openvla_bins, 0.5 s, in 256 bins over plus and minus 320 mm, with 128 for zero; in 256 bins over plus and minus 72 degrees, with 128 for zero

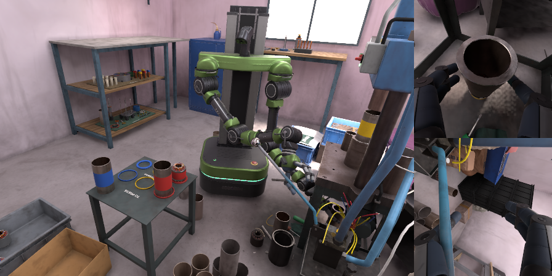R 384 192 972, 14 72 -68, 46 -66 -60, 79, tips 0 -48 146, 12 47 147, -12 48 146. L 736 441 1369, 75 64 17, -17 43 -88, 84, tips 0 51 146, 12 -50 147, -12 -50 146. Base. Camera 1119, 4 -89 -45

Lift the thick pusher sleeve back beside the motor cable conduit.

128 128 128 128 128 128 129 128 128 128 128 128 128 128 128 128 128 128 128 128 128 128 151 128 126 128 128 130 128 128 130 128 128 128 128
